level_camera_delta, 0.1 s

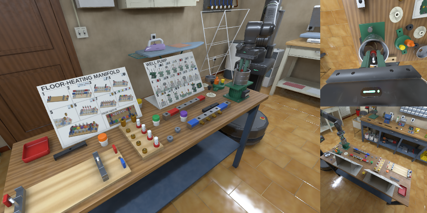R 503 322 931, 0 100 0, -57 0 82, 18. Base. Camera 1297, -2 52 85, 100 4 0

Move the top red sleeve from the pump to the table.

R500487500500500500483
